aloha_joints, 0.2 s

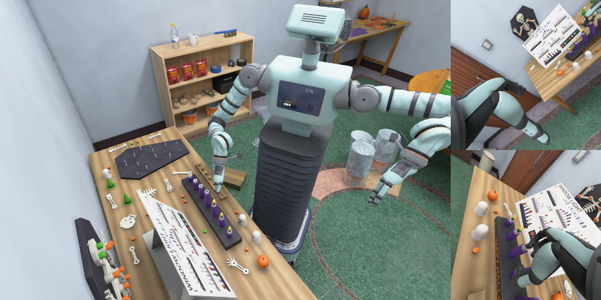R joints 19 30 -21 115 52 -95 51, 455 -183 139, 0 0 -100, 97 25 0, 23, tips 13 14 91, 13 64 91, 5 36 62. L joints 24 98 -11 118 115 -68 28, 420 350 372, 0 0 -100, -91 42 0, 81, tips 13 10 103, 18 -89 104, 3 -90 105. Torso joints 330. Base. Camera 1057 179 957, -67 -37 -65, -47 88 -2
[0.421, 1.715, -0.187, 2.057, 2.013, -1.189, 0.497, 1.00, 0.013, 0.010, 0.103, 0.018, -0.089, 0.104, 0.003, -0.090, 0.105, 0.324, 0.531, -0.371, 2.002, 0.903, -1.655, 0.887, 0.29, 0.013, 0.014, 0.091, 0.013, 0.064, 0.091, 0.005, 0.036, 0.062, 0.330, 0.000, 0.000, 0.000]

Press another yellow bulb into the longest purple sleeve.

[0.425, 1.713, -0.190, 2.057, 2.011, -1.191, 0.499, 1.00, 0.013, 0.010, 0.103, 0.018, -0.089, 0.104, 0.003, -0.090, 0.105, 0.180, 0.585, -0.359, 2.114, 0.874, -1.605, 0.871, 0.27, 0.013, 0.016, 0.091, 0.013, 0.063, 0.091, 0.005, 0.036, 0.062, 0.330, 0.000, 0.000, 0.000]
